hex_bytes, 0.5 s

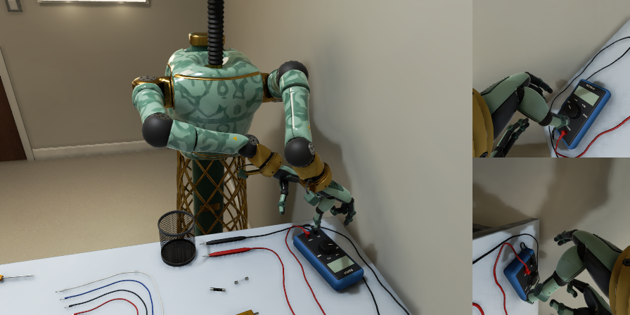R 180 500 645, 33 71 -62, 89 0 46, 81, tips 13 -20 98, 18 98 99, 3 99 100. L 226 473 556, 0 100 0, -98 0 -22, 38, tips 13 -5 105, 13 -74 105, 5 -37 63. Camera 588, 2 49 87, 100 -3 0

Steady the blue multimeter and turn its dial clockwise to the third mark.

7EE80EA6E8168038150008008008008008008008008008007E57F99DB7FF7FE81DA117F97F37FE7FA8167FD8008007FA
